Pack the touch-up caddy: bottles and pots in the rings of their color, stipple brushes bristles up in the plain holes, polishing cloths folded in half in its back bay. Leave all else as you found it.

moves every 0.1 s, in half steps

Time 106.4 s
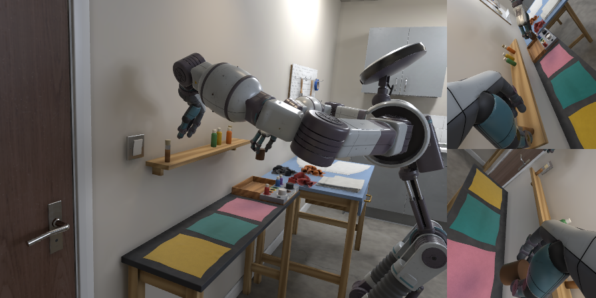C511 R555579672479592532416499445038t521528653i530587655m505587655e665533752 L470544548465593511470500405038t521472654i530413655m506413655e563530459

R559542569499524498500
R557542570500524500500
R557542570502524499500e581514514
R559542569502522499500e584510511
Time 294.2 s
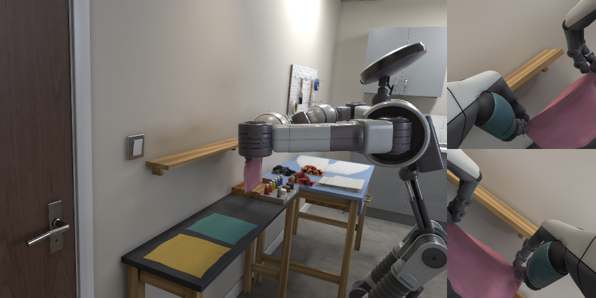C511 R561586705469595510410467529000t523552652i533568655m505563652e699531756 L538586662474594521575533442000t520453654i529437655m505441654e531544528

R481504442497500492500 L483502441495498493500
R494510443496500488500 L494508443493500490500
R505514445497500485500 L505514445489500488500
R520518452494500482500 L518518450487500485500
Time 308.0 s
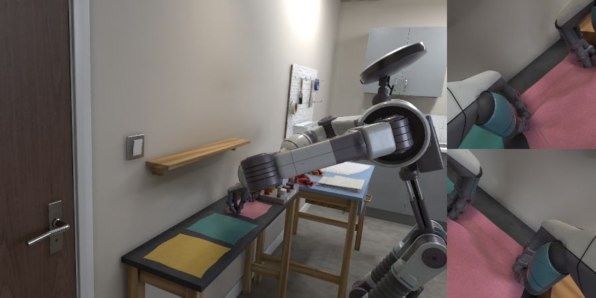C511 R548653696498600500405499530000t521548651i531559654m506554651e662554749 L527653651499600501579501439000t523450654i534433655m505440654e537570521

hold
hold
Rm500497498
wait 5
R498496501 L500500500
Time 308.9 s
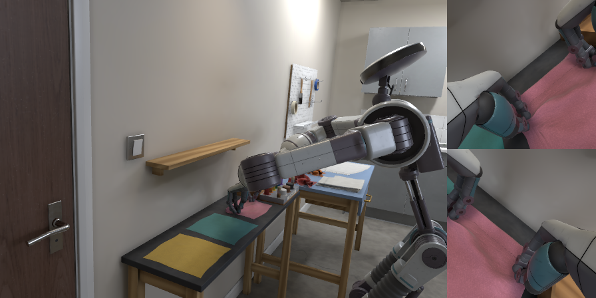C511 R548653696498600500405499530000t522548651i532559654m506554651e662554749 L527653651499600501579501439000t523450654i534433655m505440654e537570521

R500490500 L500494500
R500482500501500502500 L500486500
R500478500 L500478500501500502500
R500472500e502482503 L500470500
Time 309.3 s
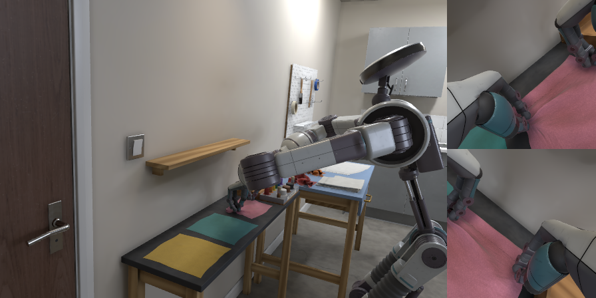C511 R548649696498600500405498530000t522548651i532559654m506554651e662553750 L527649651499600501579502439000t523450654i534433655m505442654e536569521

R502468499e502478503 L500468500501500502500
R499470498501500502500i497487493m500501499e502482503 L500470500501500502500
R500476500 L500478500501500502500
R500484500t502520492i498488493m500502499 L501484502
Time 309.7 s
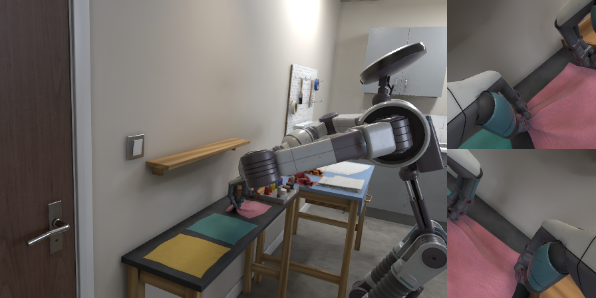C511 R548644696497600501405497530000t521549651i528562654m506556651e663550750 L527644651498600502579503439000t523450654i534433655m505442653e536567520

R500488500t502512496i501491496m500503501 L501488502
Rt501504498i502496498m500505502
R500498500t500496500i502501500m499506503 L499500498
Rt500494501i501502501m499506503
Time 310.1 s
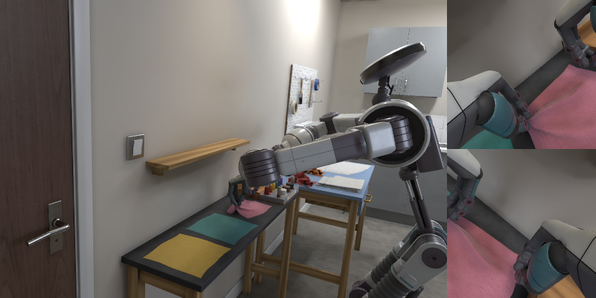C511 R548642696497600501405497530000t521547651i530563654m506562653e663549751 L527643651498600502579503439000t523450654i534433655m505442653e536566520

hold
Rt501502499i500498499m500499500
R500506497t500502499i500499499m500501500
R501510494t500495501i500509501m500510501
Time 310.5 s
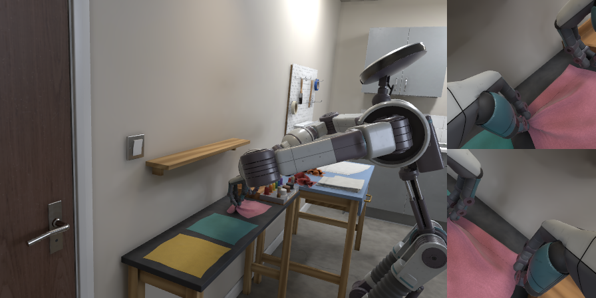C511 R548643695497600501405497530000t521546651i531563654m505563654e663549751 L527643651498600502579503439000t523450654i534433655m505442653e536566520

R503514493t500486502i501513500m500515500
R501514494t500485502i500520501m500515500
R502516496t500490501i499515500m500513500
R502514496
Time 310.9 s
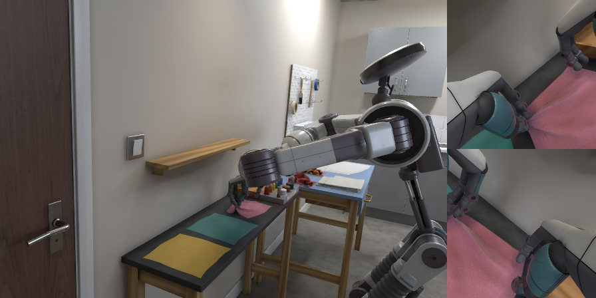C511 R548646694497600501405497530030t521532653i530583655m505582654e663551750 L527643651498600502579503439000t523450654i534433655m505442653e536566520

R502514496t500499500i499502500
R500514497m501501500
R500514497
R500514497
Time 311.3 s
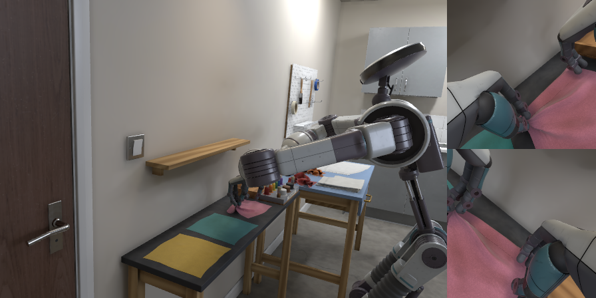C511 R548649693497600501405497530033t521531653i530584655m506584654e662553750 L527643651498600502579503439000t523450654i534433655m505442653e536566520

R500512497
R502512499e493500497
R500508500499500498500e494498499 Le497494502
R500504500e497498500
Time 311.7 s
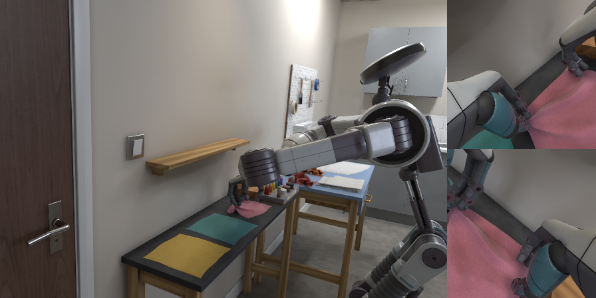C511 R548651693498600501405498530033t521531653i530584655m506584654e661554749 L527643651498600502579503439000t523450654i534433655m505442653e536566520

R500500500500500500500
hold
hold
R499506498
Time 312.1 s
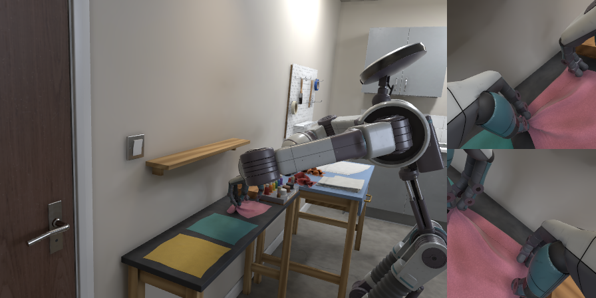C511 R549651693497600501405497530033t521531653i530584655m506584654e662554749 L527643651498600502579503439000t523450654i534433655m505442653e535565520

R500510497
R500512497
R502510499
R502508499
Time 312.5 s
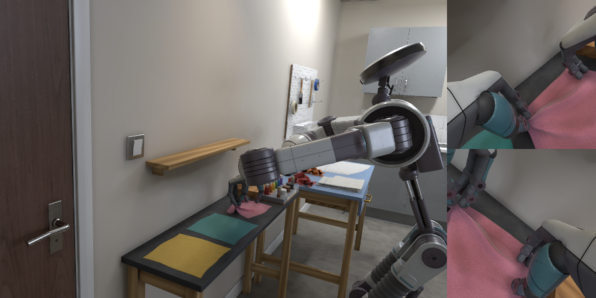C511 R548653693497600501405497530032t521531653i530584655m506584654e661555749 L527643651498600502579503439000t523450654i534433655m505442653e535565520

hold
R500506500
Rt501500501
hold
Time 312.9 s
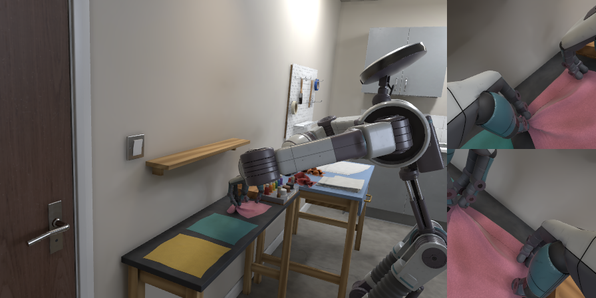C511 R548653693498600501405498530032t521532653i530584655m506584654e661555749 L527643651498600502579503439000t523450654i534433655m505442653e536565520

hold
Rt501502500i500498500m500498500
Rt501505500i500494500m500495500
Rt501506500
Ri500494500m500495500
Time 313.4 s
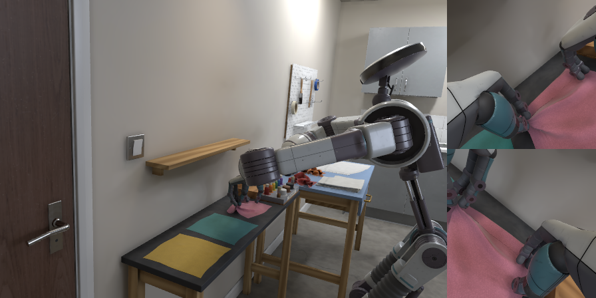C511 R549653693498600500405498530027t521533654i530579655m506580654e661555749 L527643651498600502579503439000t523450654i534433655m505442653e535565520

Rt501501500i500494500m500495500
Rt501501499i500494500m500495500
Ri500494500m500495500
Ri500494500m500495500
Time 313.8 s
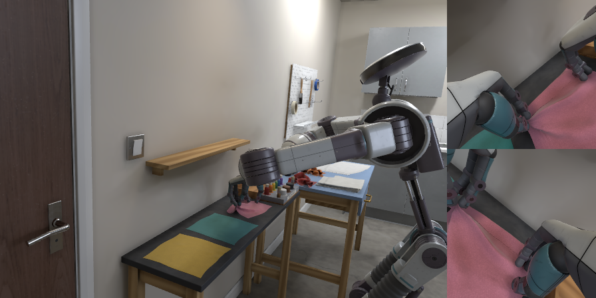C511 R549653693498600500405498530021t521533653i530572655m506574654e661555749 L527643651498600502579503439000t523450654i534433655m505442653e535565520

Ri500494500m500495500
Ri500493500m500495500
Ri500493499m500495500
Ri500493499m500495500
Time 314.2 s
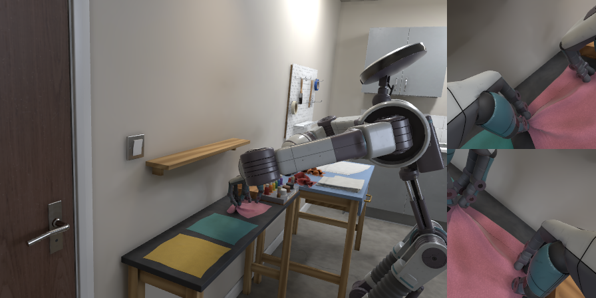C511 R549653693498600501405498530014t521533653i530565655m506568655e661555749 L527643651498600502579503439000t523450654i534433655m505442653e535565520

Rm500495500
Rm500495500
Rt501503500m500497500
Rt502514498i500493498m500496498
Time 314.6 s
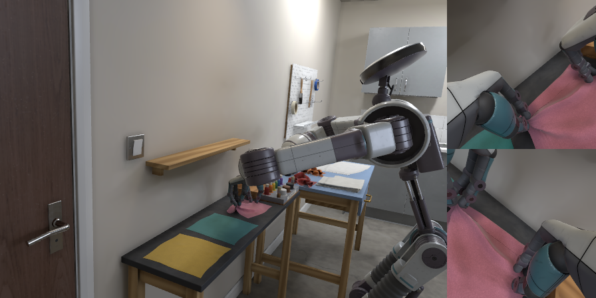C511 R548653693498600501405498530010t521532653i530560654m506564655e661555749 L527643651498600502579503439000t523450654i534433655m505442653e535565520

Rt503526493i499486494m500493496
Rt504534489i499482491m500490494
hold
Rt504525491
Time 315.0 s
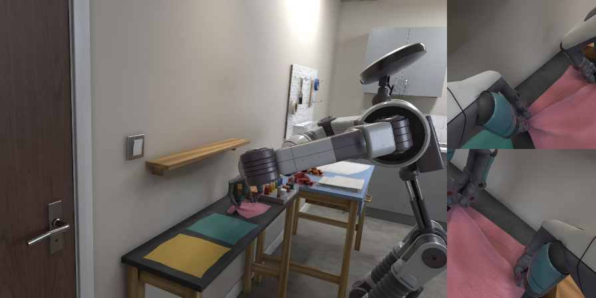C511 R549653693498600501405498530000t520544651i529556652m506556650e661555749 L527643651498600502579503439000t523450654i534433655m505442653e535565520

Ri500485493
Rm501497500
Rt504523491m501496499
hold
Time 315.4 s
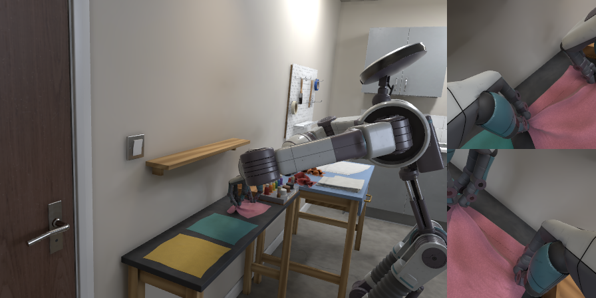C511 R549653693498600501405497530000t520545651i529556653m506555651e661555749 L527643651498600502579503439000t523450654i534433655m505442653e535565520

Rt504524491
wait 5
R500498500
R500494500
R501486502
R501478502
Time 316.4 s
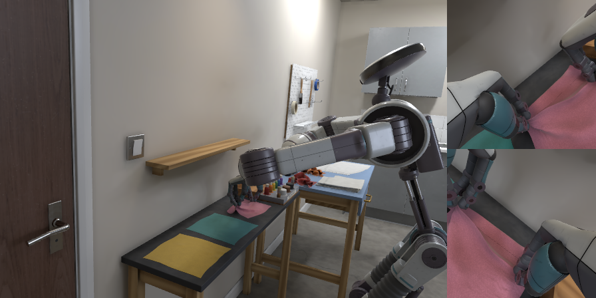C511 R549651693497600501405497530000t520545651i529556653m506555651e662555749 L527643651498600502579503439000t523450654i534433655m505442653e535565520

R501474502501500502500
R500476500
R500482500e502486503
R500486500e500486503
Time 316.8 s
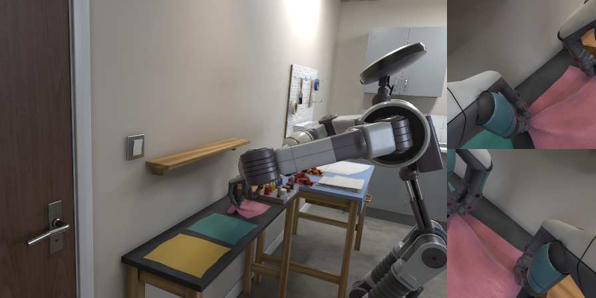C511 R549647693497600501405496530000t520545651i529556653m506555651e663552750 L527643651498600502579503439000t523450654i534433655m505442653e535565520

Ri500489493m500500498
Rt504518494i500493496m500502500
Rt503510497i501498498m500504501
Rt501501499i501501499m500504502
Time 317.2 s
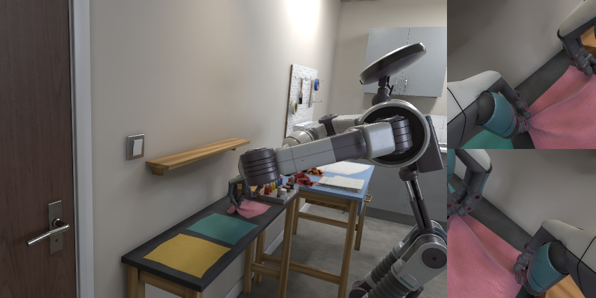C511 R549646693497600501405497530000t521548651i530560653m506559652e662551750 L527643651498600502579503439000t523450654i534433655m505442653e535565520

R500500500t501496500i501503500m500505502
Rt500490501i501510502m499511503
Rt500481502i501522503m500520502
R500502500t500476502i500532502m500524501
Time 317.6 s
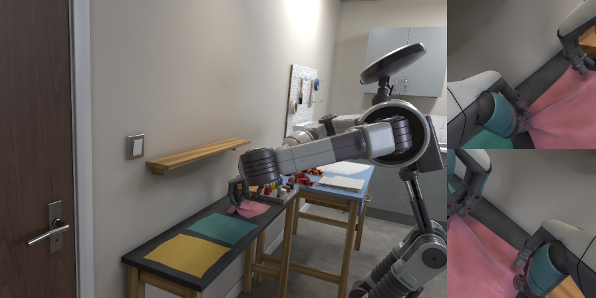C511 R549646693497600501405497530021t521534652i531576656m506575655e662551750 L527643651498600502579503439000t523450654i534433655m505442653e535565520

Ri499524500m500524500
R500504500i499515499m500516500
R500504500i499505499
R499506498
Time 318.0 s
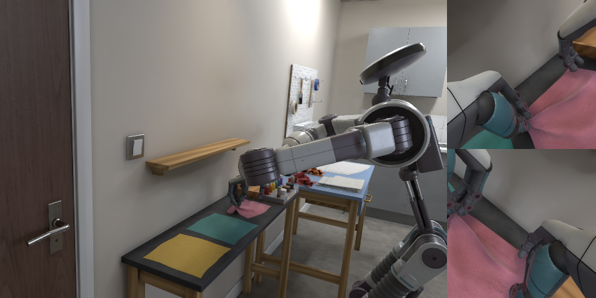C511 R549647693497600501405497530055t521520653i530596655m506595655e662552750 L527643651498600502579503439000t523450654i534433655m505442653e535565520

Rt501500500i499500500
R500504500i500499500
R500506500
R500508500
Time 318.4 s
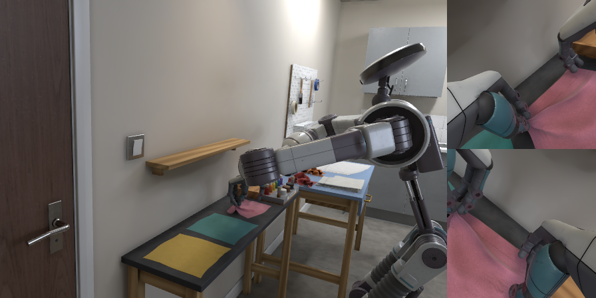C511 R549648693497600501405497530055t521520653i530595655m506595655e662552750 L527643651498600502579503439000t523450654i534433655m505442653e535565520

R499508498
R499506498500500503500
R499508498
R500508500
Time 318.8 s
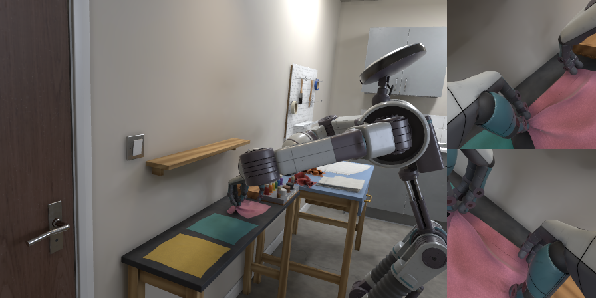C511 R548650693496600501405496530055t521520653i530595655m506595655e662554750 L527643651498600502579503439000t523450654i534433655m505442653e535565520

R500508500
R500506500
R500506500
hold
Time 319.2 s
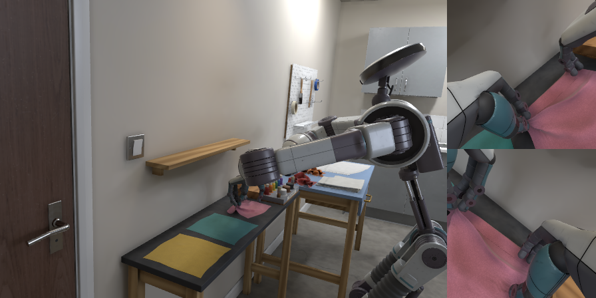C511 R548651693496600501405496530055t521520653i530595655m506595655e662555749 L527643651498600502579503439000t523450654i534433655m505442653e535565520

hold
hold
R500506500
R500510500
R500512500
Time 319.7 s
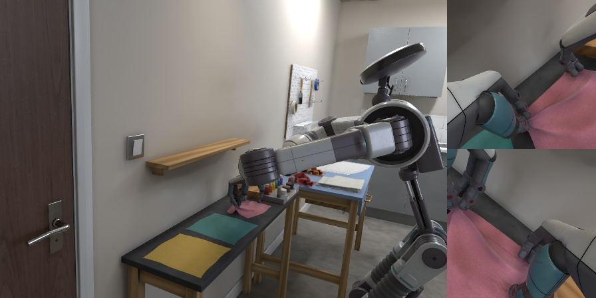C511 R548652693496600501405496530055t521520653i530595655m506595655e662555749 L527643651498600502579503439000t523450654i534433655m505442653e535565520

R500510500
hold
R500506500
hold
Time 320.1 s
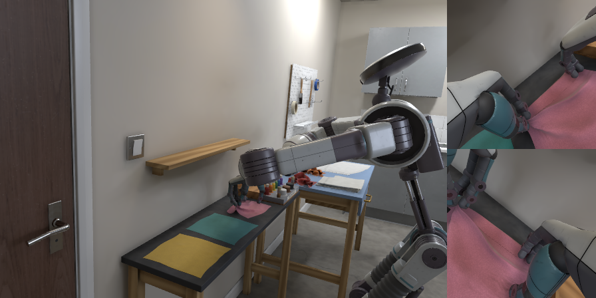C511 R548653692496600501405496530054t521520653i530595655m506595655e662556749 L527643651498600502579503439000t523450654i534433655m505442653e535565520

R498506501500500500500t500501501
hold
R500506500
Rt500502500i500498500m500498500
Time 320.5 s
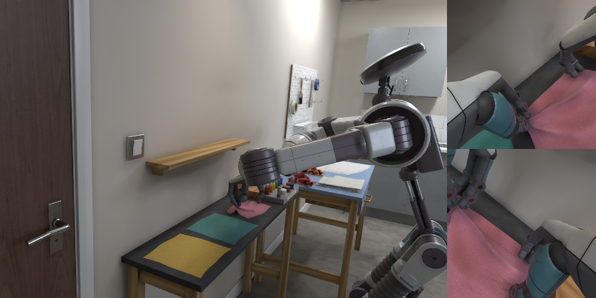C511 R548653692497600501405497530054t521520654i530595655m506595655e661556749 L527643651498600502579503439000t523450654i534433655m505442653e535565520

R498506501t500506500i500495500m500494500
R495506503i500495500
R493506505i500494500m500494500
R493506505t501502499i500494500m500494500e493496497
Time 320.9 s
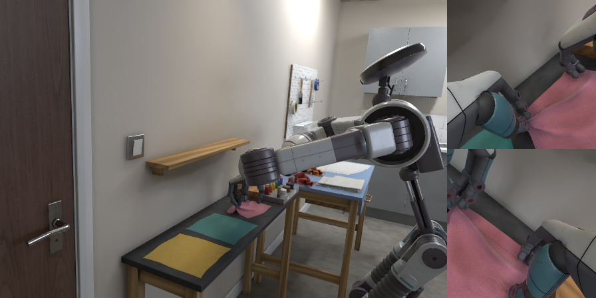C511 R548653693497600500405497531049t521519654i530589655m506588655e661556749 L527642651498600502579503439000t523450654i534433655m505442653e535565520

R492506506i500494500m500494500e493496497
R492506506i500494500m500494500e496502498
R493506505t500503500i500494500m500494500
R493506505t500503500i500494500m500494500
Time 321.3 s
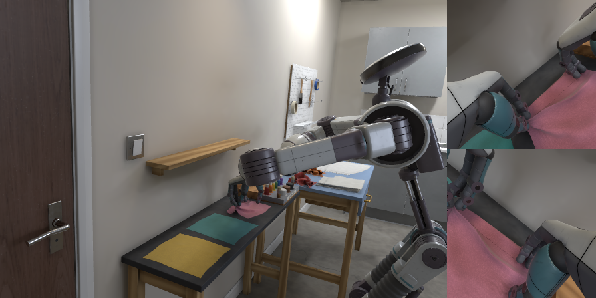C511 R547653693497600501405497530044t521517653i530581655m506580655e660555749 L527643651498600502579503439000t523450654i534433655m505442653e535565520

R492506506i500494500m500494500
R492506506i500494500m500494500
R490506507i500494500m500494500
R492506506i500494500m500494500
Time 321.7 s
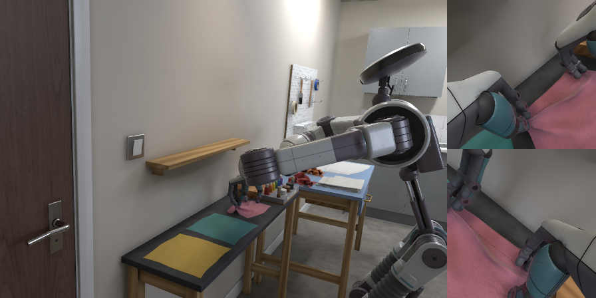C511 R545653694497600501405497531039t521515654i530574655m506573655e659555749 L527642651498600502579503439000t523450654i534433655m505442653e535565520

R493506507i500494500m500494500
R493506507i500494500m500494500
R492506506i500493500m500494500
R493506505i500493500m500494500
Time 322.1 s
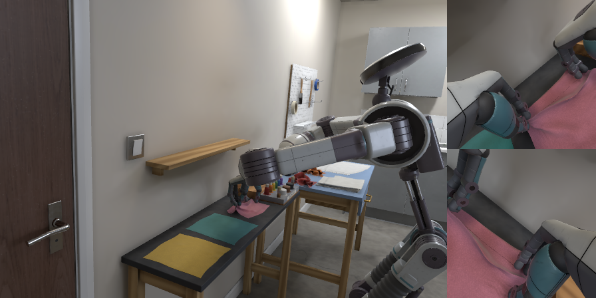C511 R544653695497600501405497530030t521516653i530566655m506566655e659555748 L527643651498600502579503439000t523450654i534433655m505442653e535565520

R493506505i500493499m500494500
R495506506t501514499i500495498m500497499
R496506505t502527497i499488495m500494497
Rt503537493i499483492m501492495
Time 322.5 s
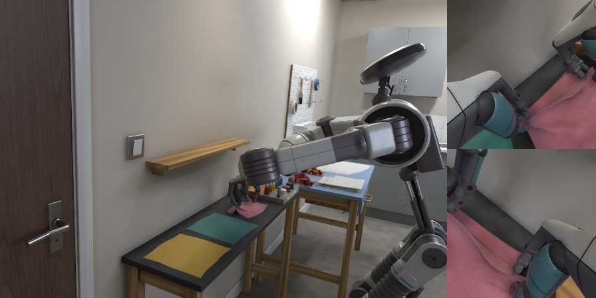C511 R543653695497600501405497530007t522531653i529556652m506559653e658555748 L527643651498600502579503439000t523450654i534433655m505442653e535565520

Rt503534492i499484493m501491496
Rt502524493i500487494m501493497
Rt502525493
Rt502526492
Rt502526491
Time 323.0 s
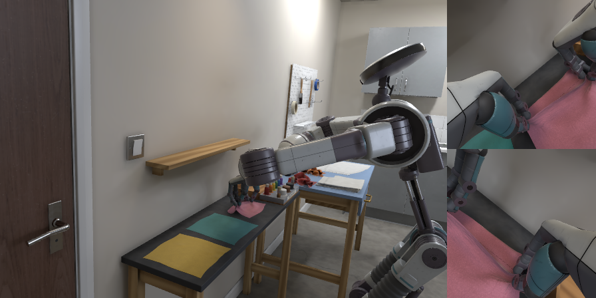C511 R543653695496600501405496530000t522537652i529555652m507554651e658555748 L527642651498600502579503439000t524450654i534433655m505442653e535565520

R500502500t502526491
R503498500 L500500500
R506492498
R509484496 L500498500
R511478495 L500496500
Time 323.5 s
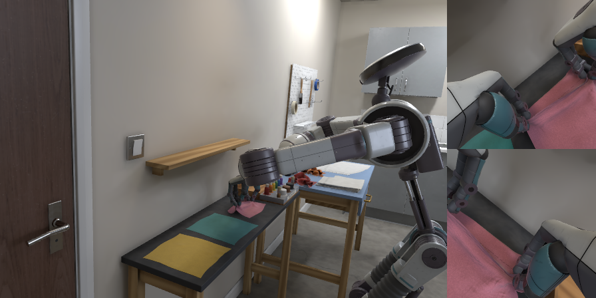C511 R544652695496600501405496531000t521538652i530556652m507554651e659555749 L527642651498600502579503439000t523450654i534433655m505442653e535565520

R513472494 L500494500
R512470496t503525492e509478506 L502492499501500502500
R512466496 L502490499
R512464496 L503486498501500502500
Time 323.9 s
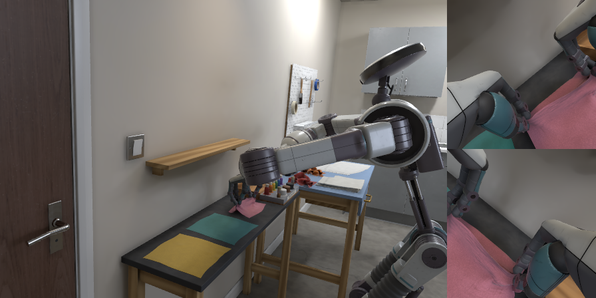C511 R547645694496600501405495530000t521538652i530556652m507554651e662551750 L527641651497600503579504439000t523450654i534433655m505442653e535565519

R512464496500500500500 L503484498501500502500
R510462497501500502500 L504478499
R510460497502500503500 L504474499502500503500
R512458496501500504500e517480507 L506470498503500505500
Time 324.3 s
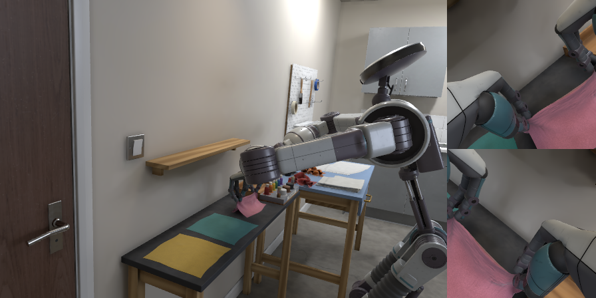C511 R549637693494600502405494530000t521538652i530556653m507554651e665548751 L528636651495600504579506439000t523450654i534433655m505442653e535563518

R510454497502500506500e517478507 L507464495503500505500
R510454497502500506500e520480508 L505456497503500505500
R509456496502500506500e519486506 L505454497505500507500
R508456497503500508500e519486506 L506456498505500507500
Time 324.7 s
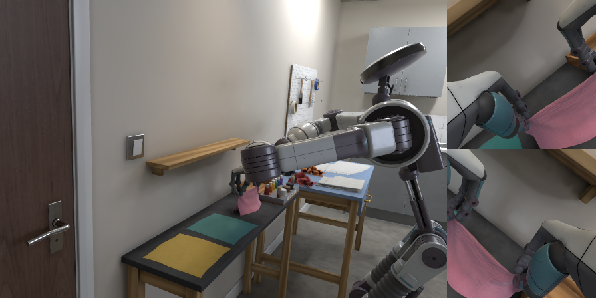C511 R551628692490599503405489530000t521538652i530556653m507554651e669544753 L529628650491599507579511439000t523450654i534433655m505442653e535561516

R506458498503500508500 L503458498505500507500
R504460499503500508500 L502460499505500507500
R503464498503500508500 L502464499505500507500e497484492
R502466499503500508500 L502466499505500507500
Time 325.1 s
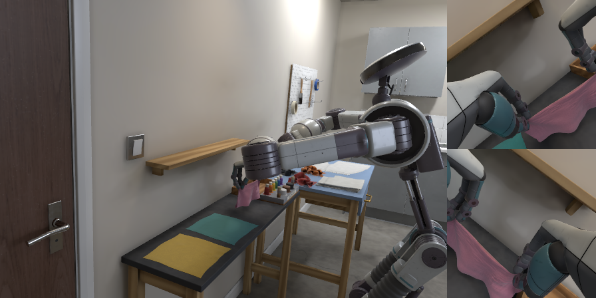C511 R552619692484599505406483530000t521538652i530556653m507554651e673542754 L530619650487598511578517440000t523450654i534433655m505442653e535558514

R503468500502500506500 L502468499505500507500
R501468502501500509500e515486504 L500468500505500507500
R500470500501500509500 L502470499505500507500
R502478499502500506500 L500478500503500505500
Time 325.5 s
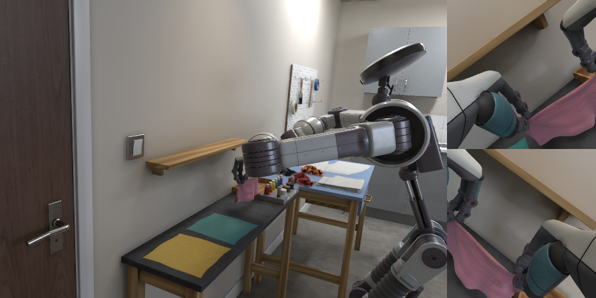C511 R552613692478597507407477530000t521538652i530556653m507554651e675540754 L529613650482597514577523441000t523450654i534433655m505442653e535556512

R502490499 L502490499
hold
hold
hold
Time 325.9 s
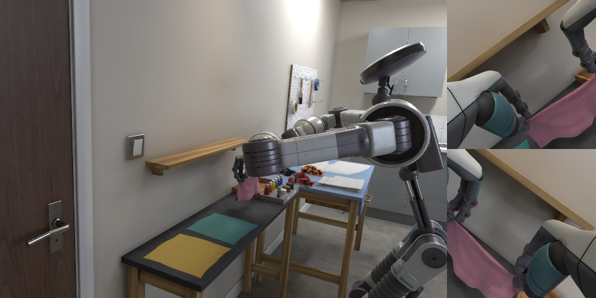C511 R552611692477597507408476530000t521538652i530556653m507554651e676540754 L530611650481597515577524441000t523450654i534433655m505442653e535555512

hold
hold
hold
hold
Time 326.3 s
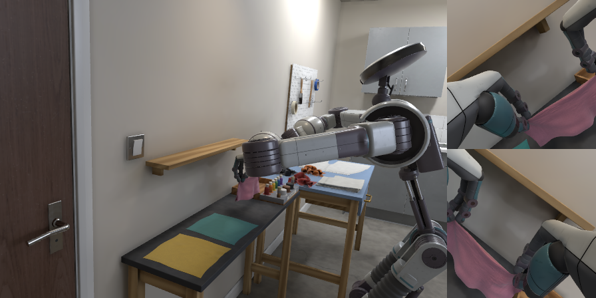C511 R552611692477597507408476530000t521538652i530556653m507554651e676540754 L530611650481597515577524441000t523450654i534433655m505442653e535555512

hold
hold
hold
hold
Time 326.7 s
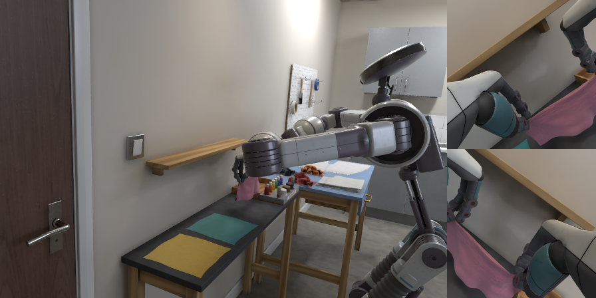C511 R552611692477597507408476530000t521538652i530556653m507554651e676540754 L530611650481597515577524441000t523450654i534433655m505442653e535555512

hold
hold
hold
hold
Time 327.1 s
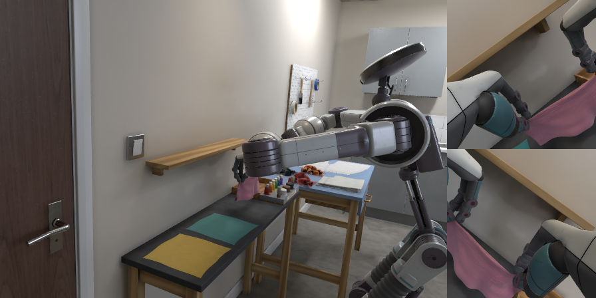C511 R552611692477597507408476530000t521538652i530556653m507554651e676540754 L530611650481597515577524441000t523450654i534433655m505442653e535555512

hold
R499500506501500502500 L499500506501500502500
R499498513 L501498512502500503500
R501496522501500504500 L504496519503500505500
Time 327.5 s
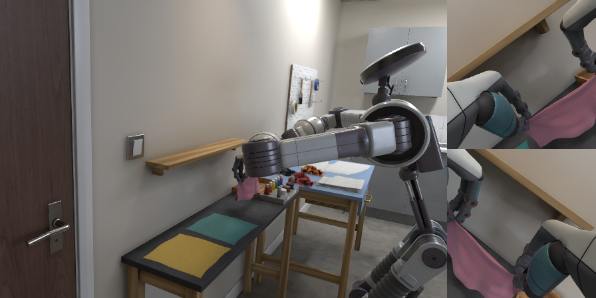C511 R552611693477597508408475530000t521538652i530556653m507554651e676540754 L530611651480597516577525441000t523450654i534433655m505442653e535556513

R503494528502500506500 L504494527503500505500
R504494537503498510500 L506494535505500507500e493504535
R503492545504498512500 L507492544507500510500e491506543
R504492551504500512500 L509490550507500510500e492510547
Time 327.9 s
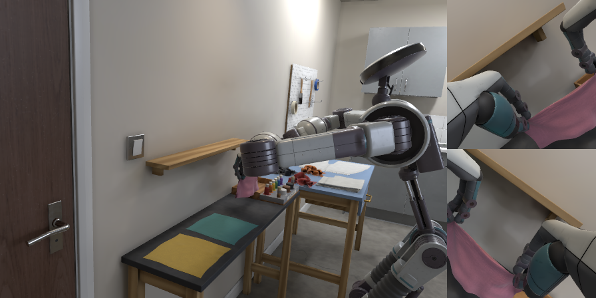C511 R552610700471595509409469528000t521538652i530556653m507554651e684541755 L531610658476595519575531442000t523449654i534433655m505442653e534557519

R505492555503500510500 L510492552507500510500e494516551
R508492556503500510500 L514492554507500510500e495514555
R512494555501500509500 L517496554506500508500e496514557
R517496554503500508500 L518496553505500507500e497512558
